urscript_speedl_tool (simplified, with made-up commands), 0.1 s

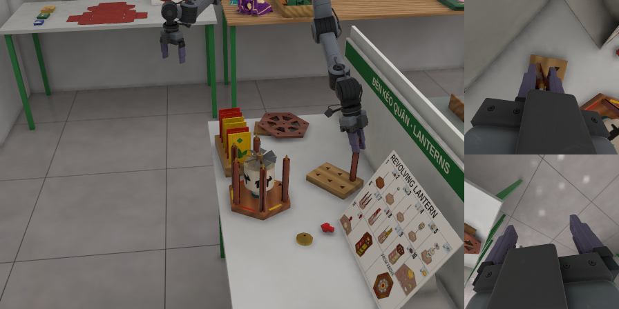R -272 812 2082, 0 100 0, -78 0 63, 94. L 423 910 1467, 23 94 -25, -73 0 -68, 22. Base. Camera 1080, -1 54 84, 100 2 0

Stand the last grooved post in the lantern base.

right: speedl(in_tool([0.000, 0.000, 0.000, 0.00, 0.00, 0.00]), a=5)
right: rq_move(0)
left: speedl(in_tool([0.030, 0.005, -0.096, 0.00, 0.00, 0.00]), a=5)
left: rq_move(211)
set_base([0.000, 0.000, 0.00])
